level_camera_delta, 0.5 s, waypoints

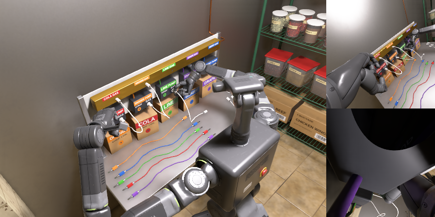R 8 888 1207, -91 7 -41, 9 99 -4, 0, tips 14 38 103, 18 59 109, 6 45 63, -10 43 56, -22 42 51. L -216 644 680, 19 88 43, 14 41 -90, 18, tips 17 -24 106, 17 -70 108, 6 -44 74, -10 -40 66, -22 -40 59. Base. Camera 1103, -4 64 77, 100 6 0

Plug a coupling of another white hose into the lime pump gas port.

R503501498501500501500t507522486i507471478m500500500r500500500l500500500 L499501501500500500501t500500500i500500500m500500500r500500500l500500500 B500500500
